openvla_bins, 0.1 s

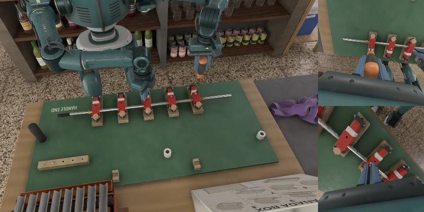R -61 -42 971, 0 61 79, 43 -71 56, 8. L 166 -154 898, 1 62 79, -100 4 -1, 29. Base. Camera 1655, 0 -62 -79

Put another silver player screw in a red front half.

129 127 129 128 127 126 0 129 128 128 126 100 91 0 128 128 128
